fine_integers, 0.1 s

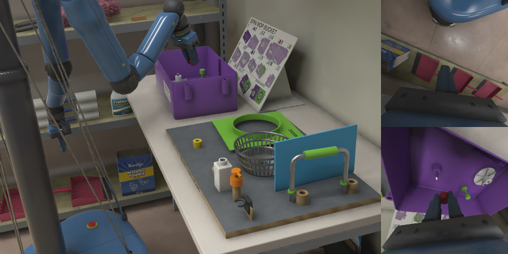R 533 -44 984, 34 12 -93, -27 96 2, 21. L 72 431 533, 0 0 -100, -100 -3 0, 0. Base. Camera -234 -1513 1487, 41 81 -43, 88 -47 -6
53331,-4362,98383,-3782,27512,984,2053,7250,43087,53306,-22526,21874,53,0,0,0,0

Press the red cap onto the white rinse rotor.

54454,1027,97676,-4593,27809,1178,9,7243,43092,53301,-22523,21870,48,0,16,7,1
